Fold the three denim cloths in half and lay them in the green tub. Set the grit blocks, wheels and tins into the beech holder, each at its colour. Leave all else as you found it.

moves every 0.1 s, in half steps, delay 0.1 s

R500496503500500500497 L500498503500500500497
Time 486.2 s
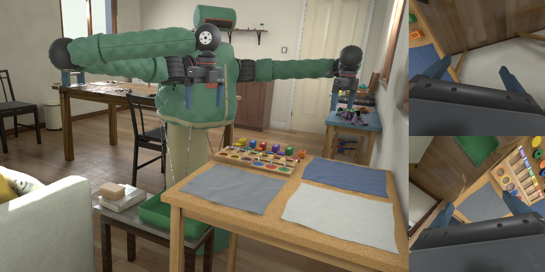C517 R504550493500600500583500556110e382513521 L650558562500600500583500556110e695518679

R504498501500502500500 L500498500500502500500
R511498500500504500495 L499500496500504500497
R523500497500506500500 L497502492500506500500
R534504494500510500497 L496502484500510500496
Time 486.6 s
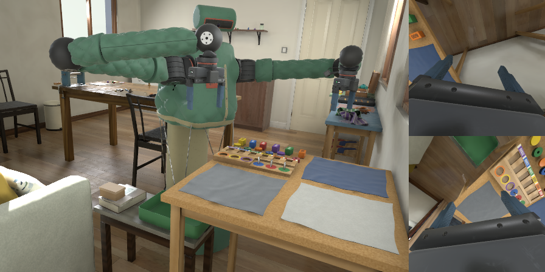C517 R506550493500600500584500554104e383513521 L650558561500600500584500554104e695518678

R548506491500516500500 L494504475500516500500
R559508488500520500496 L491506466500520500497
R572508484499520501500 L488508460499520501500
R581512481497520500497e580480459 L487510456499520501497
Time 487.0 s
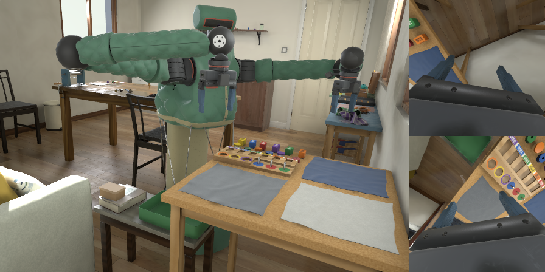C517 R516552490500600501590500544097e391511516 L649560555500600501590500544097e694518673

R586512481499522499500 L487510453499522499500
R589512478499522499497 L487510451499522499497
R590514480500522500500 L484510451500522500500
R592514478500522500497 L486510449500522500497
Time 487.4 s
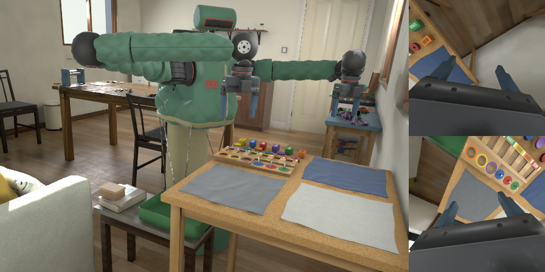C517 R534556485499600500596500529091e407508508 L646562544500600500596500530091e692520663

R592512478499522499500e599492468 L486510449500522500500e481504439
R593514480499522499497e602492471 L484510448497522500497
R593512480499522499500e605494474 L484510448497522500500
R592512478499522499497 L487510451500520500497
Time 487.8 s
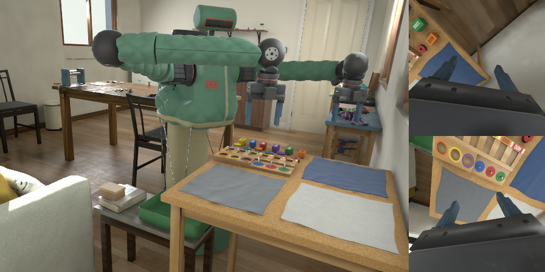C517 R553560480499600501599501514085e426505502 L643565533500600500599500514085e689520652

R592512478499522499500 L486510449500522500500
R592514478499522499497 L486510446499522499497
R592514478499520499500 L486510446499522499500
R595512478499522499497 L484510448500522500497
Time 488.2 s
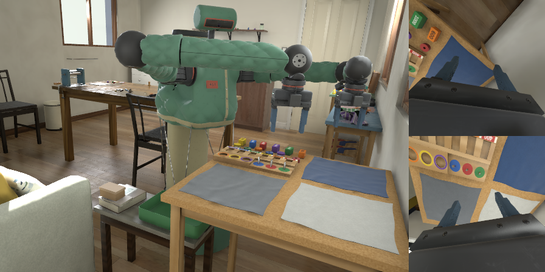C517 R573563475500600500600500498079e445505498 L640568521500600500600500498079e685521641

R592514478500522500500e612508495 L486510449499522501500
R595514478500522500496 L486512449497522500496
R592512478497522500500 L486514449499522499500
R593514480497522500500 L484518451500522500497
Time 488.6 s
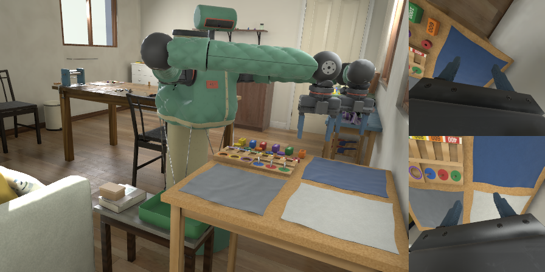C517 R592567470499600501598501482072e465505497 L637571510500600500598500482072e680523631

R588520480499522499500 L486524455500522500500e469518449
R579530480499520499494 L490532465499522499497e474518461
R564540484499522499500 L491536475499522499500
R544552490499520499497 L494538486500520500497
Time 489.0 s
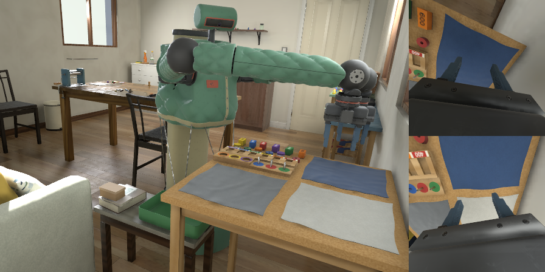C517 R610572465500600500594501467066e485508499 L634577501500600500594500467066e675525622

R524554493499520499500 L497532492499518501500
R510548499499516499497 L496528496497516500497
R501536501500512500500 L497520500499512499500
R500522503500508500500 L497512503500508500500
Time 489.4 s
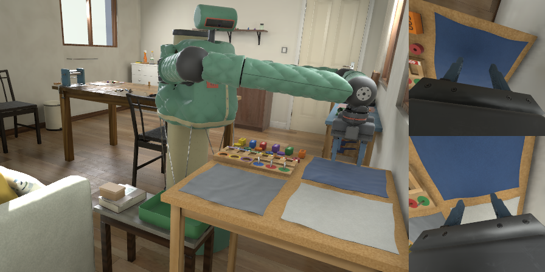C517 R615583464500600500589500455060e492514499 L634585499500600500589500455060e673529620

R500510503 L499504501500504500500
L500500503500502500500
L499498501
hold
hold
